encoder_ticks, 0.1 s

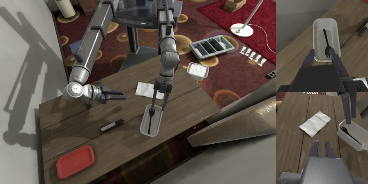R joints -13 207 224 43 -109 -111, 746 154 119, -47 55 -68, 75 66 2, 18. L joints 17 89 84 12 -55 -17, 740 340 92, 60 0 -80, 6 -100 4, 41. Torso joints 518. Camera 1003 370 696, -45 -22 -86, -33 94 -7
1896,207,224,2543,803,787,18,2243,89,84,2188,1421,1859,41,518

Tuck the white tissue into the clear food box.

1896,207,224,2543,803,787,18,2214,66,61,2144,1409,1908,60,518
